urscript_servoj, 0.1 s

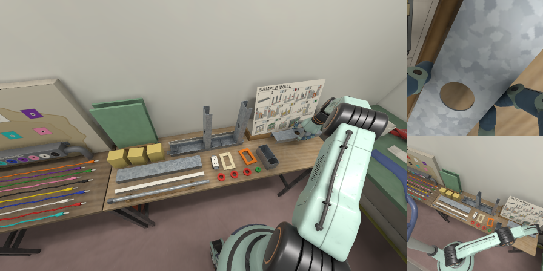R joints 48 63 54 16 57 124, 477 -490 82, 16 6 -99, -99 1 -16, 50, tips 0 -52 146, 10 22 140, -10 21 140. Torso joints 311. Base. Head -12 50. Camera 45 194 759, 63 -13 -77, -21 -98 0
servoj([0.8437, 1.1045, 0.9398, 0.2722, 0.9924, 2.1658])
rq_move(165)
set_thumb([0.000, -0.052, 0.146])
set_index([0.010, 0.022, 0.140])
set_middle([-0.010, 0.021, 0.140])
set_torso([0.311])
set_base([0.000, 0.000, 0.0000])
set_head([-0.2084, 0.8741])

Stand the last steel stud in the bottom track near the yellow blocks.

servoj([0.8467, 0.9841, 1.0788, 0.2769, 0.9768, 2.1557])
rq_move(191)
set_thumb([0.000, -0.012, 0.135])
set_index([-0.001, -0.001, 0.130])
set_middle([0.001, -0.001, 0.130])
set_base([0.000, 0.000, 0.0001])
